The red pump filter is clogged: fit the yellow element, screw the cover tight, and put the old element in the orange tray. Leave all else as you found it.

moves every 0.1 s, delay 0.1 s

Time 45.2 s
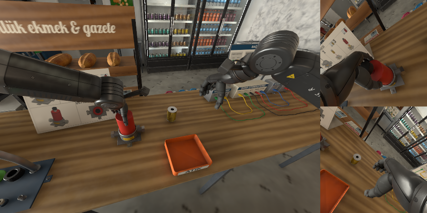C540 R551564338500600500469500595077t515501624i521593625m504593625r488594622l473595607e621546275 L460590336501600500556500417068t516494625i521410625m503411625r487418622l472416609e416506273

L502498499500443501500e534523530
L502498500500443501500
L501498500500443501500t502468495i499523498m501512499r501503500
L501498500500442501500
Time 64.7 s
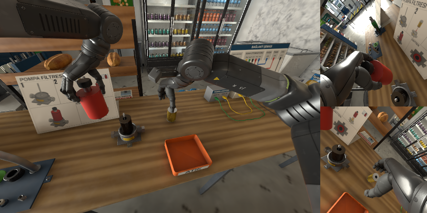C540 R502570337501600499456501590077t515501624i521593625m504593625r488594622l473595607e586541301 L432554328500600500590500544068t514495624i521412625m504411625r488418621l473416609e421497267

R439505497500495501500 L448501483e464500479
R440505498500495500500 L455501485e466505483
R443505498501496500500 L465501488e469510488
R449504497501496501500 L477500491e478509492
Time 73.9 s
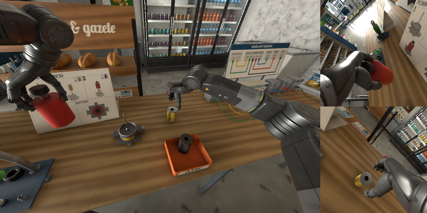C540 R521593366500600498461502592078t515500624i521593626m504593626r488593621l472594607e595555298 L408555320500600500590501544068t514495624i521412625m504412625r487418622l473416609e404500258

Lt503465495r501502500
hold
hold
hold
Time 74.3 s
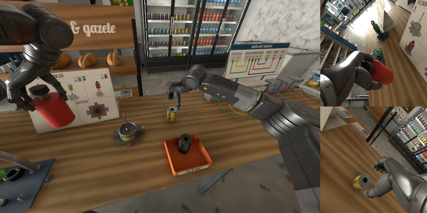C540 R521593368500600499462501592078t515500624i521593626m504593626r488593621l472594607e593555299 L408555320500600500590500544068t515495625i521412625m504412625r488418622l473416609e404500258

hold
hold
R500499499
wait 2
R498513496
R497528493
R498535494
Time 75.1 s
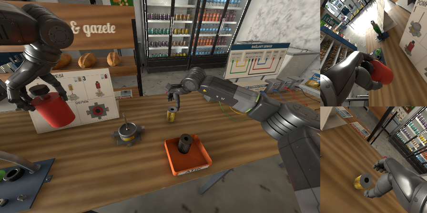C540 R520597367500600499461501592078t515500624i521593626m504593626r488593621l472594607e594556299 L408555320500600500590500544068t515495625i521412625m504412625r488418622l473416609e404500258

R499530497
R500518499
hold
hold
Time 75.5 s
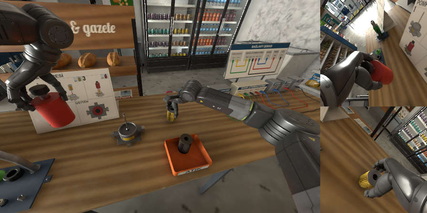C540 R519607366500600499462501592078t515500624i521593626m504593626r488593621l472594607e594562298 L408555320500600500590500544068t515495625i521412625m504412625r488418622l473416609e404500258

hold
hold
R500499499501499500500t500503500i500498500m500497500r500497500l500498501
R500499499501498500500t500509500i500492500m500492500r500491500l500493502
Rt500513500i500488500m500488500r500488500l500489502
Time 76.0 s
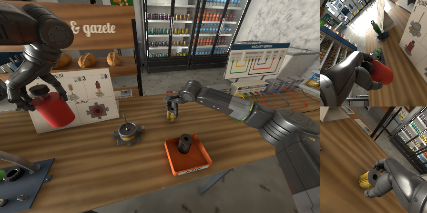C540 R519607366500600500461500592075t515502624i521592626m504591626r488592621l472593608e594562298 L408555320500600500590500544068t515495625i521412625m504412625r488418622l473416609e404500258

Rt500512500i500489500m500488500r500488500l500489501
Rt500511500i500488500m500488500r500488500l500489500
Rt500510500i500489500m500493500r500493500l500491500
Rt500499500i499500500m500500499r500496500l500496500
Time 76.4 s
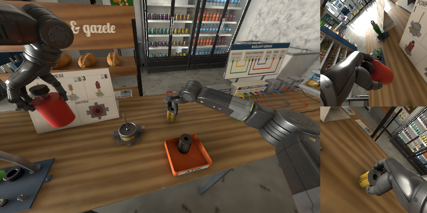C540 R519607366500600500460500592049t515514625i521578626m504578626r488576622l472578610e594562298 L408555320500600500590500544068t515495625i521412625m504412625r488418622l473416609e404500258

R501497499t501512499i499496499m501498499
R501488499t502525495i499489498m501494498
R500477499t503533492i500483497m501491498
R498464499500501501500t502530492 Lt501465495
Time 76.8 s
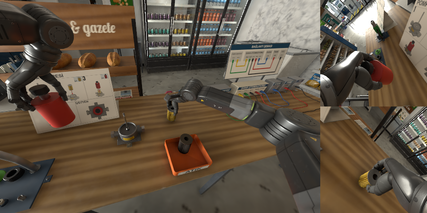C540 R520603366500600500460500592047t515517624i521579626m504578625r488574622l472575610e594560298 L408555320500600500590501544068t515495625i521412625m504412625r488418622l473416609e404500258

R496454497t502532491i499479496m500487497r500496500l500497500
R490448494
R482447489500499500500
R472451484500497499500
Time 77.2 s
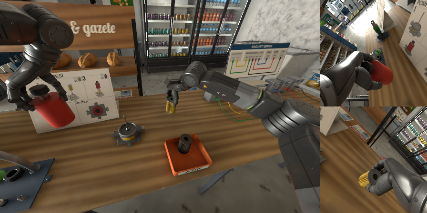C540 R516586365499600500461500592046t515517624i521579626m504578625r488571622l472573610e593554299 L408555320500600500590501544068t515495625i521412625m504412625r488418622l473416609e404500258

R463457480500495499500
R456464477500493500500
R455471476500493500500
R453475475500494500500
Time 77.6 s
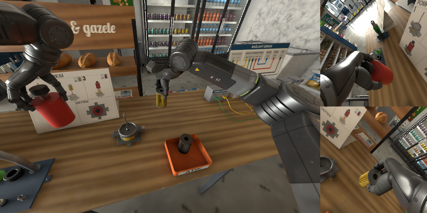C540 R501570357500600500454500589046t515517624i521579626m503578625r488570621l472573610e583544303 L408555320500600500590500544068t515495625i521412625m504412625r488418622l473416609e404500258

R451478474500494500500
R450484473500495501500
R450489473500496501500
R452496473
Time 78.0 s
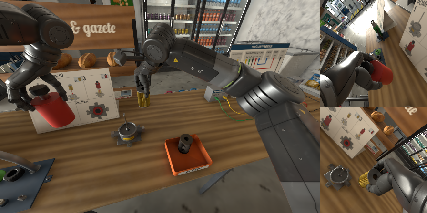C540 R477562345500600500446500584046t515517624i521579626m503578625r488570621l472573610e564537306 L408555320500600500590500544068t515495625i521412625m504412625r488418622l473416609e404500258

R457500476
R465503480
R473503484
R486502491
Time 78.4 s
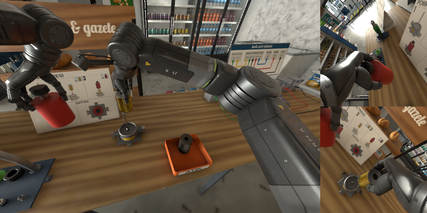C540 R463563337500600500446500584046t515517624i521579626m503578625r488570621l472573610e554535305 L408555320500600500590500544068t515495625i521412625m504412625r488418622l473416609e404500258

hold
hold
hold
hold
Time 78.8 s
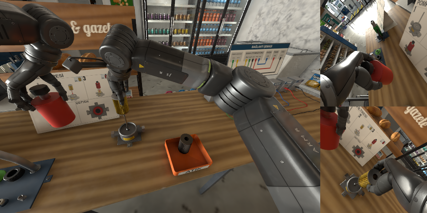C540 R460563336500600500446500584046t515517624i521579626m503578625r488570621l472573610e550535305 L408555320500600500590500544068t515495625i521412625m504412625r488418622l473416609e404500258

hold
R501506498
R502513498
R502517498
R502517498
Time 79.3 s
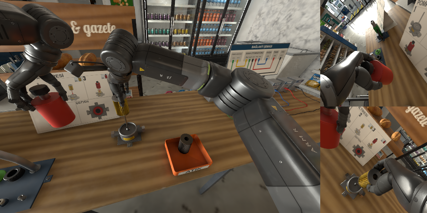C540 R460567336500600500446500584046t515517624i521579626m503578625r488570621l472573610e551537306 L408555320500600500590500544068t515495625i521412625m504412625r488418622l473416609e404500258

R502521499
R502526499
R501533499
R501537499
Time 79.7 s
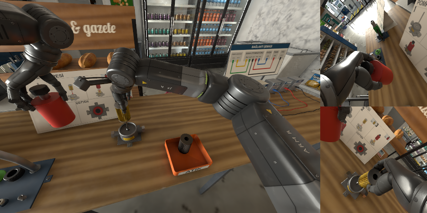C540 R461577336500600500446500584046t515517624i521579626m503578625r488570621l472573610e553543307 L408555320500600500590500544068t515495625i521412625m504412625r488418622l473416609e404500258

R501533499 Lt500465495
R501525499
R501517499
R501514499
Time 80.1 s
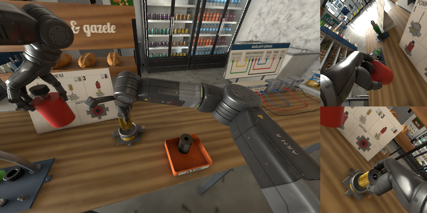C540 R460590335500600500446500584046t515517624i521579626m503578625r488570621l472573610e553549308 L408555320500600500590500544068t514495624i521412625m504412625r488418622l473416609e404500258

R501512499
R502511499
R502506499
R501502499
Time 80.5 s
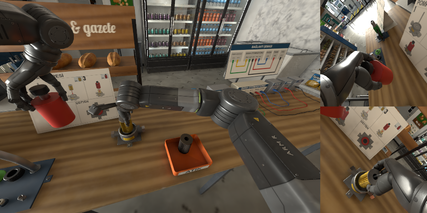C540 R461596335500600500446500584046t515517624i521579626m503578625r488570621l472573610e554551308 L408555320500600500590500544068t514495624i521412625m504412626r488418622l473416609e404500258

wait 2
R501500499t501516497i500489499m500494499
R501499499t501500500i500500501m500499500
Rt500499500i500501500m500501500r500501500l500501500
R501496499t500499500i500502500m500502500r500502500l500502500
R501481498t500499500m500502500r500503500l500503500
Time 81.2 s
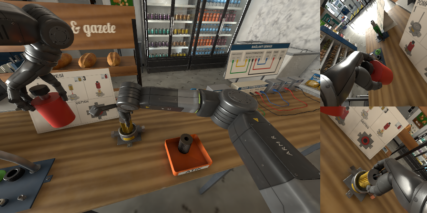C540 R460596336500600500446500584050t515515624i521580626m503579626r488570621l472573610e554551308 L408555320500600500590500544068t514495624i521412625m504412626r488418622l473416609e404500258

R501464498t500498500i500502500m500503500r500504500l500504500 Lt502465495r501503500
R502450499t500491500i500507500m500508500r500512500l500513500
R506445499t500487500i500513500m501512500r500518500l501515499
R521451500i500510500l501512498
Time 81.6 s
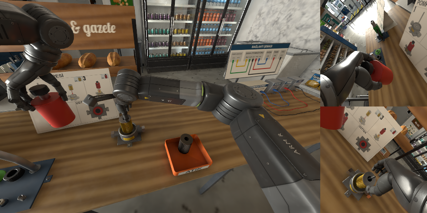C540 R461584335500600500446500584057t515512624i521584626m503583626r488576622l472580610e553545307 L408555320500600500590500544068t514495624i521412625m504412626r488418622l473416609e404500258

R539464500t500495500i500504499m501504500r500509500
R554480501i500499499l500504499
R560490501l500502500 L505498500
R562495501 L515498503
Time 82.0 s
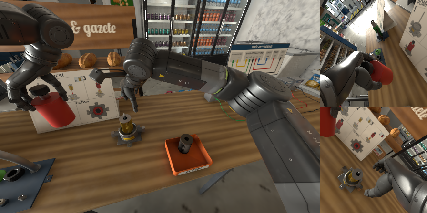C540 R474568336499600500446500584076t515502625i521592625m504592626r487592622l473592608e565538306 L409555320500600500590500544068t515495624i521412625m504412626r488418622l473416609e404500258

R561496501l499500500 L528498507
R562496501l499501500 L540498511
R562496501 L546499513e533499522
R562496501l500502499 L550499514e537500522
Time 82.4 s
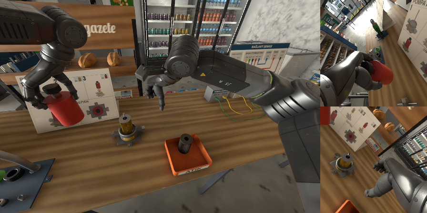C540 R503567337499600500446499584075t515502625i521592625m504592626r487592622l472592608e593541298 L421555324500600500590500544068t515495624i521412625m504412626r488418622l473416609e414500265

R561496500 L550499514e538503522
R560496500 L550499514e539507522
R559496500 L548499514t503465495e540509520
R557495501500500499500l500499500 L546500514e543509517
